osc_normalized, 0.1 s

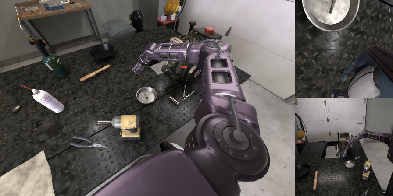R 603 -305 187, 84 -20 -51, -29 61 -73, 8, tips 13 25 104, 13 54 105, 6 36 63, -8 34 56, -18 33 50. Base. Head -34 55. Camera 111 -43 643, 47 -32 -82, -56 -83 0

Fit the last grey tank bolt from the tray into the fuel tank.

[-0.040, 0.025, -0.070, 0.095, 0.007, -0.062, 0.79, 0.000, 0.000, 0.000, 0.000, 0.000, 0.000, 0.000, 0.000, 0.000, 0.000, 0.000, 0.000, 0.000, 0.000, 0.000, 0.000, 0.000, 0.000, 0.000, 0.000]
